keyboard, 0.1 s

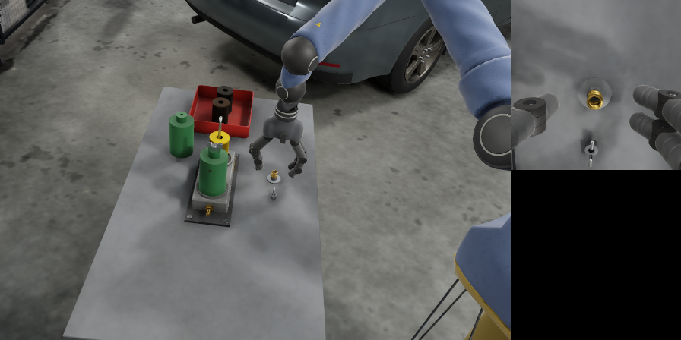R 152 877 1046, -1 100 1, 100 1 -4, 72, tips 0 -48 176, 15 46 178, -15 47 178. Base. Camera 928, 7 65 76, 99 -10 0

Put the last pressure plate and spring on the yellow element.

> f5 x19 thumb 0 5 -5 index 0 -4 -5 middle 0 -4 -5
